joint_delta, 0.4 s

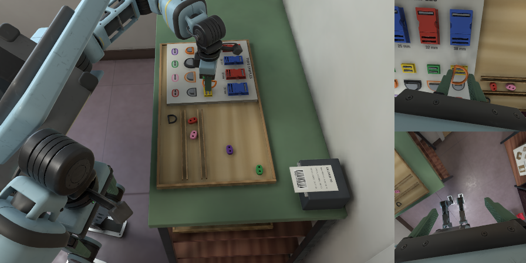R joints 162 39 -83 106 -52 110 -105, 396 -173 311, 0 0 -100, 0 -100 0, 110. L joints 139 77 -98 113 -85 95 44, 450 416 74, 0 1 -100, 14 -99 -1, 36. Torso joints 293. Base. Camera 641 -337 907, -17 55 -82, 96 27 -2

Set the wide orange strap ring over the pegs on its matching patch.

L477585534554495521057464 B500500500
